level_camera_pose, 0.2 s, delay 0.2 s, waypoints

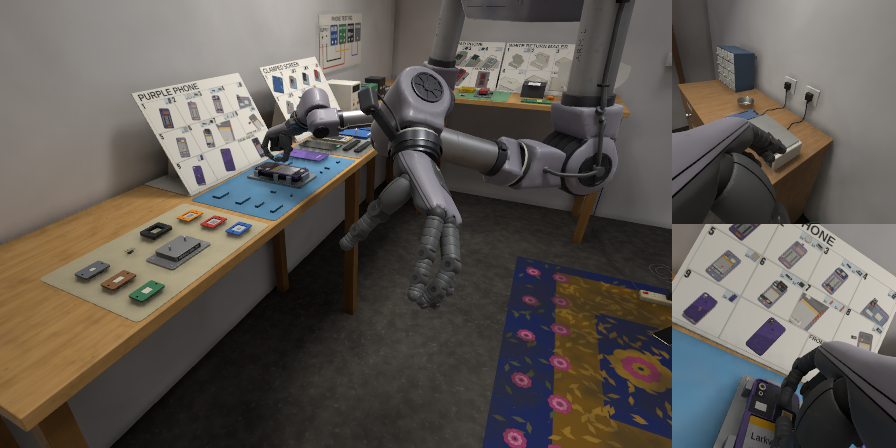R -184 405 1149, -20 98 -1, -78 -15 61, 2, tips 15 34 108, 22 58 109, 5 45 63, -12 42 56, -28 40 51. L 50 252 369, -55 75 -38, -61 -5 79, 96, tips 15 12 123, 26 -105 124, 5 -106 125, -16 -106 122, -40 -102 103. Base. Camera 457, 0 48 88, 100 1 0
R454601537480598499422485561002t500500500i500500500m500500500r500500500l500500500 L513563342445575462439495579096t500500500i500500500m500500500r500500500l500500500 B500500500

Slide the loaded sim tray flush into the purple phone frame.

R447603531493600496420497560000t502510495i499490494l500499501 L512563342445575463439495579096
